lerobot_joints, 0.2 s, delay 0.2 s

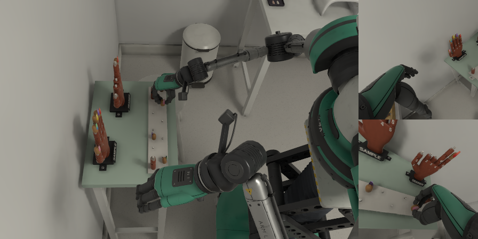R joints 24 46 -32 104 20 -71 49, 525 -278 57, 1 -3 -100, 97 -24 1, 10, tips 15 34 124, 24 60 125, 6 60 125, -10 40 60, -21 40 54. L joints 72 55 -39 119 62 -101 47, 477 218 375, 0 0 -100, -100 0 0, 96, tips 15 12 123, 21 -106 124, 4 -106 125, -13 -107 122, -28 -104 102. Torso joints 292. Base. Camera 494 484 1023, -3 -58 -82, -100 -5 7
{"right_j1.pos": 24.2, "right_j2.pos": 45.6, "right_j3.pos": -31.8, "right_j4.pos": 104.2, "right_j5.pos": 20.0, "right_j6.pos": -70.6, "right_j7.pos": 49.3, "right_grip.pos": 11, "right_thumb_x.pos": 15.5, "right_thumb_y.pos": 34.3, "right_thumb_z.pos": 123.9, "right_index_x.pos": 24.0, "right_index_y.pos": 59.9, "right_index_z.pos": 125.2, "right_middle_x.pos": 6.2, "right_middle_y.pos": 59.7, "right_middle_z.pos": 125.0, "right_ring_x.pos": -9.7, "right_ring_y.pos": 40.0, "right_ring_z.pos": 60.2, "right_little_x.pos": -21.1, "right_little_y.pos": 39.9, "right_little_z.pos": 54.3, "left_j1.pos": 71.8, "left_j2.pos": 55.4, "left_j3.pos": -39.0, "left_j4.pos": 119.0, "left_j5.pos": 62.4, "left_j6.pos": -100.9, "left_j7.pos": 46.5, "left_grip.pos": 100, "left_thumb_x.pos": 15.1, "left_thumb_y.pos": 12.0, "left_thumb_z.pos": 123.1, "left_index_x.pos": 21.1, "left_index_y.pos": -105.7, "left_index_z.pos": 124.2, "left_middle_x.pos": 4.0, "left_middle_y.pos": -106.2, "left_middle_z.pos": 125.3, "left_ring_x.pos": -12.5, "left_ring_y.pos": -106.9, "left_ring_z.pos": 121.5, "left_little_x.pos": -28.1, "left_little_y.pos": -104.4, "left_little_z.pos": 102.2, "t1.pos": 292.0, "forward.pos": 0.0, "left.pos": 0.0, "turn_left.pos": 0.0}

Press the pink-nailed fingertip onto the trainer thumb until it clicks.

{"right_j1.pos": 39.5, "right_j2.pos": 42.5, "right_j3.pos": -32.8, "right_j4.pos": 96.0, "right_j5.pos": 34.6, "right_j6.pos": -71.1, "right_j7.pos": 27.1, "right_grip.pos": 0, "right_thumb_x.pos": 16.5, "right_thumb_y.pos": 47.8, "right_thumb_z.pos": 119.4, "right_index_x.pos": 22.2, "right_index_y.pos": 52.5, "right_index_z.pos": 122.9, "right_middle_x.pos": 5.8, "right_middle_y.pos": 53.8, "right_middle_z.pos": 122.6, "right_ring_x.pos": -9.8, "right_ring_y.pos": 40.5, "right_ring_z.pos": 57.5, "right_little_x.pos": -21.2, "right_little_y.pos": 41.0, "right_little_z.pos": 51.6, "left_j1.pos": 71.8, "left_j2.pos": 55.4, "left_j3.pos": -39.0, "left_j4.pos": 118.9, "left_j5.pos": 62.4, "left_j6.pos": -100.9, "left_j7.pos": 46.5, "left_grip.pos": 100, "left_thumb_x.pos": 15.1, "left_thumb_y.pos": 12.0, "left_thumb_z.pos": 123.1, "left_index_x.pos": 21.1, "left_index_y.pos": -105.7, "left_index_z.pos": 124.2, "left_middle_x.pos": 4.0, "left_middle_y.pos": -106.2, "left_middle_z.pos": 125.3, "left_ring_x.pos": -12.5, "left_ring_y.pos": -106.9, "left_ring_z.pos": 121.5, "left_little_x.pos": -28.1, "left_little_y.pos": -104.4, "left_little_z.pos": 102.2, "t1.pos": 292.0, "forward.pos": -0.1, "left.pos": -0.1, "turn_left.pos": 0.0}
